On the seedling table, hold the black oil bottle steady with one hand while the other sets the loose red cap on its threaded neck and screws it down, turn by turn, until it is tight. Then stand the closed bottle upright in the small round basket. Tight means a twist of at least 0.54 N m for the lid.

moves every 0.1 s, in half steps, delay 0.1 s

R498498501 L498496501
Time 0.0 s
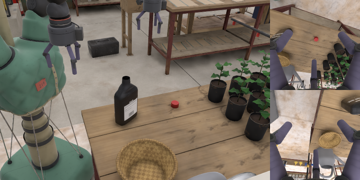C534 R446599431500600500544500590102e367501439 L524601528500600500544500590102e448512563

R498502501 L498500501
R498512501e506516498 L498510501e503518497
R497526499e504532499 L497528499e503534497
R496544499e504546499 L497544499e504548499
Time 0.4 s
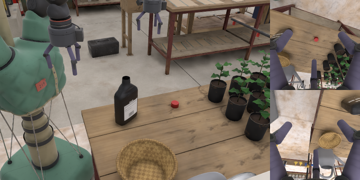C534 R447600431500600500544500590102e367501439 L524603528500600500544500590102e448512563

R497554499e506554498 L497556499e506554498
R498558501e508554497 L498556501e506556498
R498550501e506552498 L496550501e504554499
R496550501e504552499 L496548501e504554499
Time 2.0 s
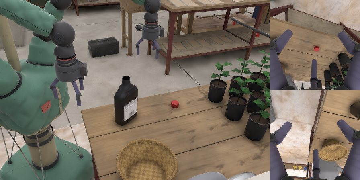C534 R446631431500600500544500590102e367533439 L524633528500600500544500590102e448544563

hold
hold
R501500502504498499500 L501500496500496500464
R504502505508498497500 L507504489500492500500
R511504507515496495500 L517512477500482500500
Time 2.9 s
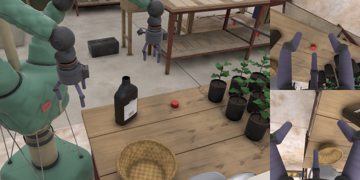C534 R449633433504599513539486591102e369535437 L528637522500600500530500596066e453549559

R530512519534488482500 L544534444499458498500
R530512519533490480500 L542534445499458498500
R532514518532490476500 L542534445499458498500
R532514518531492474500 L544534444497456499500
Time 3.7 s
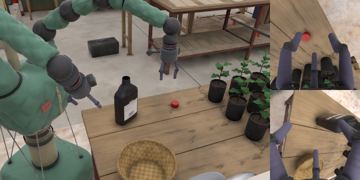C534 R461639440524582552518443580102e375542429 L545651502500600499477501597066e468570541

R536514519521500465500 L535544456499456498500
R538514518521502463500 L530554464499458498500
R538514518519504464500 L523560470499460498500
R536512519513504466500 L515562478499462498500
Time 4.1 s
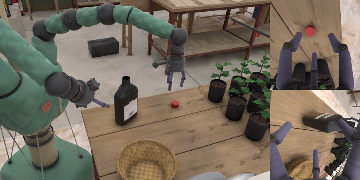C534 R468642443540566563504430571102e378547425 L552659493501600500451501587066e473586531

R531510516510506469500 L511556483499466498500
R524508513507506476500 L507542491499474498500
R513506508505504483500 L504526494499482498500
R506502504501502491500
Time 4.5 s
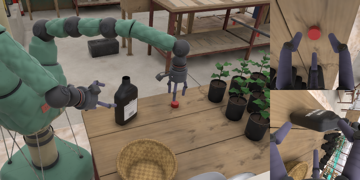C534 R474644446553553566492425566102e380552423 L555670490502600500433501575066e474600526

L496504501
hold
R499496503
hold
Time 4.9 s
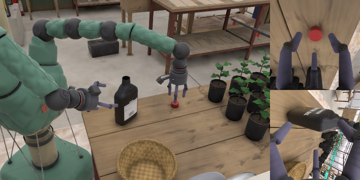C534 R475645446556550566489425565102e381553423 L556672489502600500430502572066e474602525

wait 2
L494494502
R497494503 L491494503
hold
L493494505
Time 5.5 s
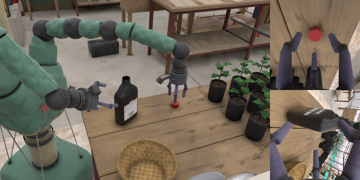C534 R475645447556550566490425565102e381553423 L555671489502600500431502572066e474601526

hold
hold
hold
R503502508
R510508518
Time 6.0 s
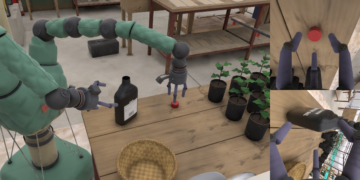C534 R475644447556550566490425565102e380552423 L555671489502600500431502572066e474600526

R525520534
R536530547 L496498501
R543538557 L496504501
R544540559 L496510501
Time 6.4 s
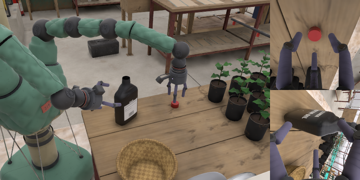C534 R479648452556550566490425565102e385555424 L555671489502600500431502572066e474600526

R543538555 L496522501
R539534550 L498532501
R535526539 L498542501
R528522532 L498542501
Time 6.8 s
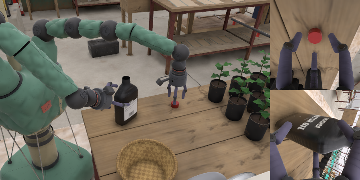C534 R487655462555550566489425566102e394560427 L555675489502600500431502572066e475602526

R521514522 L496532501
R514508514 L496520501
hold
hold
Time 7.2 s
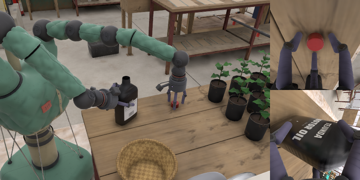C534 R492659466556550566490425565102e398564429 L556682489502600500431502572066e475608525

hold
R498496501500500500472 L492496503500500500464
hold
hold
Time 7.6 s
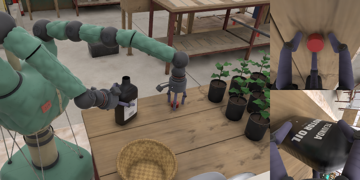C534 R492659466556550566490425565102e399564429 L556682489502600500431502572066e475609525

hold
hold
hold
hold
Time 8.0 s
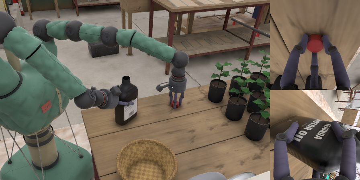C534 R492659466556550566490425565079e399564429 L556682489502600500431502572038e475609525

hold
R498498501500500500495
L494486502499496498500
L492472501499492498500
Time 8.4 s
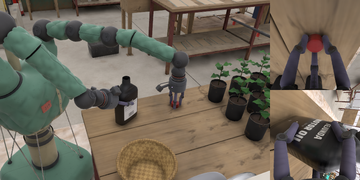C534 R492659466556550566490425565079e399564429 L556682489502600500431502572038e475609525

L484444497498484501500
L475422494499478503500
L462402488501470502500
L447394483500466500500
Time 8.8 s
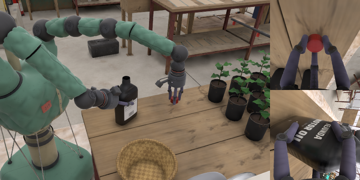C534 R492659466556550566490425565079e399564429 L553673488502600499423502564038e474599526

L430394476500464500500
L422398472499464503500
L415402471499464503500
L415404469499462503500
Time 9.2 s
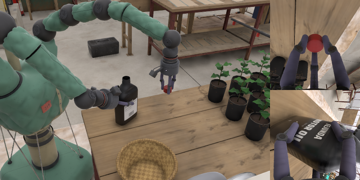C534 R492659466556550566490425565079e399564429 L542654484502600500411502545038e468578530

L414402467501462502500
L414402467501462502500
L415404469501462502500
L415404469499462503500
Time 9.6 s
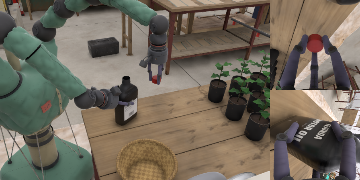C534 R492659466556550566490425565079e399564429 L526637478502600500403502523038e459561531

L414408467499464503500
L411416466499464503500
L406436463501464502500
L404458464501464502500
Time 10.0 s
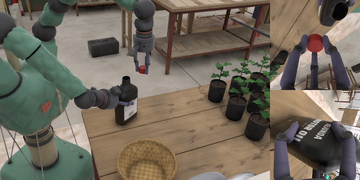C534 R492659466556550566490425565079e399564429 L511622472501600500400501500038e449550532

L415484469501470502500
L430500476499478503500
L454510484499486503500
L476510492
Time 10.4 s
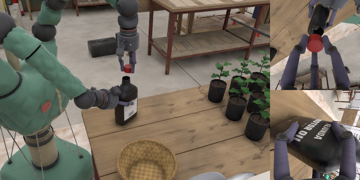C534 R492659466556550566490425565079e399564429 L496619466501600500402501483038e441544532

hold
R499498503500500500500
hold
hold
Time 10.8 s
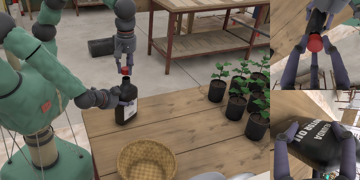C534 R492659466556550566490425565079e399564429 L495621465500600500402500481038e440543532

hold
hold
hold
L501498502
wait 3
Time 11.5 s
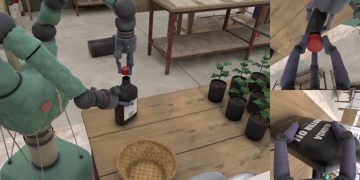C534 R492659466556550566489425565079e399564429 L495621465500600500402500481038e441544532

L498498501500500500490
L498502501
L498506501
L498508501
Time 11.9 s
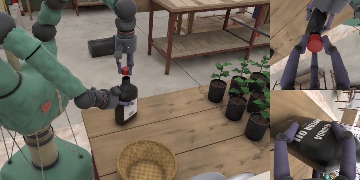C534 R492659466556550566489425565079e399564429 L495621465500600500402500481038e441544532

L499510503
L499510503
L499510503
L499508503
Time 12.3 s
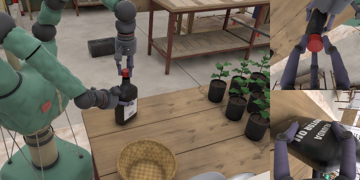C534 R492659466556550566489425565079e399564429 L495623465500600500402500481037e441544532

L499510503
L498510501
L498510501
L498510501
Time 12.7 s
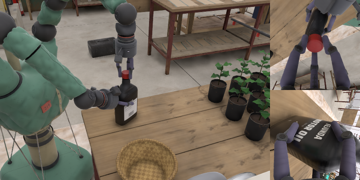C534 R492659466556550566489425565078e399564429 L495625465500600500402500481037e441545532

L499510503
L499510503
L499498503
hold
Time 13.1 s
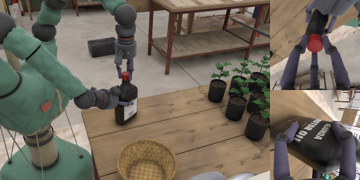C534 R492659466556550566489425565078e399564429 L495627465500600500402500480037e442545532

hold
hold
hold
L498496501
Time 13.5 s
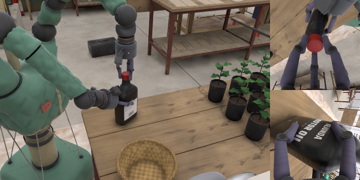C534 R492659466556550566489425565078e399564429 L495627465500600500402500481037e442545532

hold
L498486501
L499476503
L499468503
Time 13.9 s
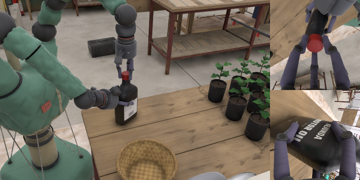C534 R492659466556550566489425565078e399564429 L495626465500600500402500481037e442545532

L499468503
L496476501
L498484501
hold
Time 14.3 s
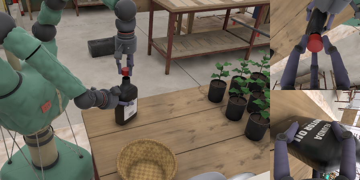C534 R492659466556550566489425565078e399564429 L495621465500600500402500481037e441544532

hold
hold
L499500503
L497504503
L497508503
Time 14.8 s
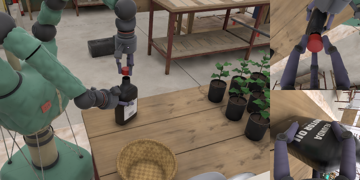C534 R492659466556550566489425565078e399564429 L495621465500600500402500481037e441544532

L499508503
L499508503
L498510501
L498510501
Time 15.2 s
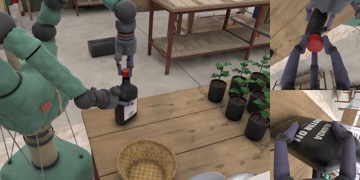C534 R492659466556550566489425565078e399564429 L495623465500600500402500481037e441544532

L499510503
L499510503
L499510503
L498510501
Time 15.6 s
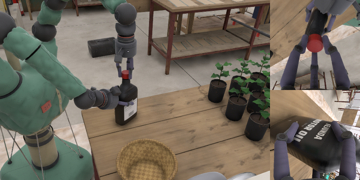C534 R492659466556550566489425565078e399564429 L495625465500600500402500481037e441545532

L498510501
L498510501
L499510503
L499510503
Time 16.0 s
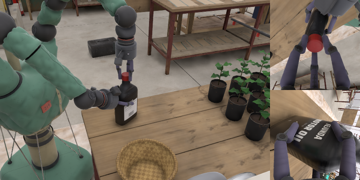C534 R492659466556550566489425565078e399564429 L495628465500600500402500481037e442545532

L499510503
L498508501
L498508501
L498508501
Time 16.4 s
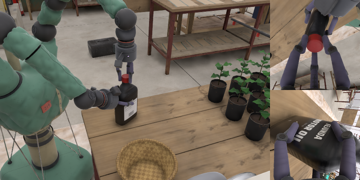C534 R492659466556550566489425565078e399564429 L495630465500600500402500481037e442546532

L499510503
L498512501
L498498501
hold
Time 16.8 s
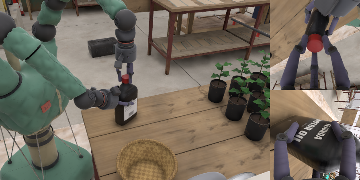C534 R492659466556550566489425565078e399564429 L495631465500600501402501481037e442546531

hold
hold
hold
hold
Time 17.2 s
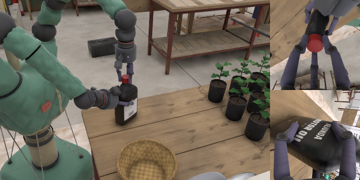C534 R492659466556550566489425565078e399564429 L495631465500600501402500481037e442546531

L498498501498516501500
L498498501498544501500
L498500501498572501500
L499500503498588501500
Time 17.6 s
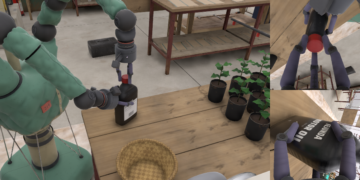C534 R492659466556550566489425565078e399564429 L495631465500600501400500496037e442546531

L499500503498594501500
L499500503498596501500
L498502501499598503500
L498502501499598503500
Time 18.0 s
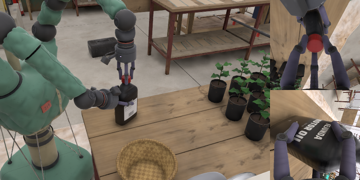C534 R492659466556550566489425565078e399564429 L495631465501600500415501552037e442546531

L498502501501598502500
L497500503501596502500
L497502503501596502500
L497502503501596502500
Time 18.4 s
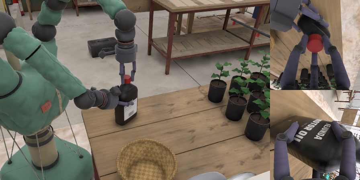C534 R492659466556550566490425565078e399564429 L495631465501600500460500592037e442546531

L499500503501598502500
L499500503501598502500
L499502503501598502500
L497502503503598501500
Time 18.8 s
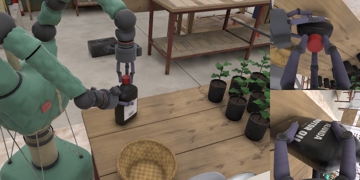C534 R492659466556550566490425565078e399564429 L495631465501600499519500598037e442545532

L497502503503598501500
L499502503502596499500
L499502503502596499500
L499502503502598499500
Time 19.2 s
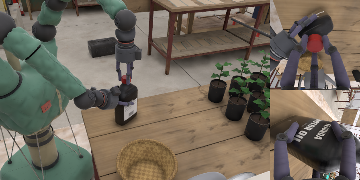C534 R492659466556550566490425565078e399564429 L495631465500600499572500570037e442545532

L499502503502598499500
L499500503502598499500
L499500503502596499500
L499500503502596499500
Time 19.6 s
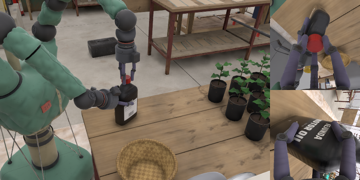C534 R492659466556550566490425565078e399564429 L495631465500600499599501516037e443545532

L499502503501596497500
L499502503501596497500
L499500503501584497500
L501500502501568497500
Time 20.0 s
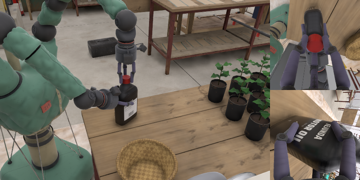C534 R492659466556550566489425565078e399564429 L495631465499600499591500458037e443545532

L499500503501552497500
L499500503501544497500
L499502503501540497500
L499502503501538497500
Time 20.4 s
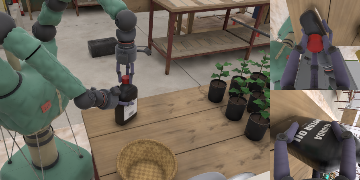C534 R492659466556550566489425565078e399564429 L495631465499600500572500430037e443545532

L499502503501538497500
L499500503501538497500
L499500503501538497500
L499502503499540498500
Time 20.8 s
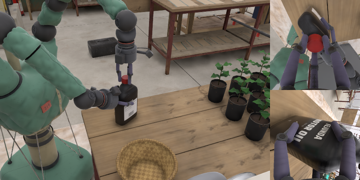C534 R492659466556550566490425565078e399564429 L495631465499600500554500416037e443545531

L499502503499540498500
L499502503501540497500
L501502502501536497500
L501502502499528498500
